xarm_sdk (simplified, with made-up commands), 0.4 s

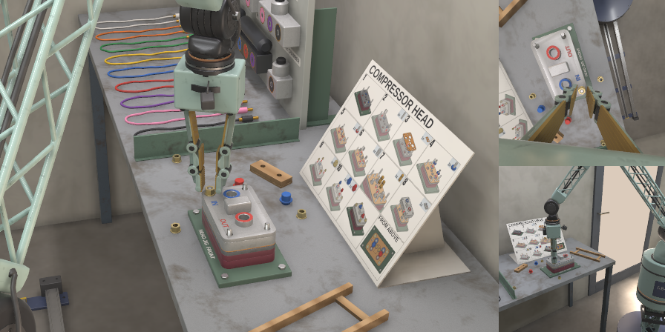R 184 -715 114, 0 0 -100, 92 40 0, 25. Base. Camera -591 392 930, 45 -74 -50, -84 -54 3
arm.set_servo_cartesian([183.5, -715.0, 114.4, -180.0, -0.2, 113.6])
arm.set_gripper_position(122)
base.move(0.0, 0.0, 0.0)

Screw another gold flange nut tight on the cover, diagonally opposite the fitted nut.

arm.set_servo_cartesian([166.1, -733.1, 136.5, -179.9, 0.0, 132.6])
arm.set_gripper_position(180)
base.move(-0.1, 0.0, 0.0)
